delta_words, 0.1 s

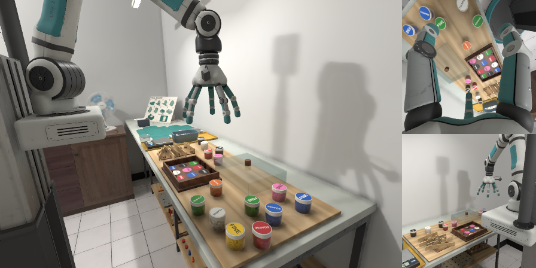R 25 96 603, 0 100 0, -48 0 88, 158, tips 0 -90 147, 85 -28 147, 53 73 147, -53 73 147, -85 -28 147. Base. Camera 1264, -1 25 97, 100 4 0

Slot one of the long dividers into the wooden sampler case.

R near 1 B519496501
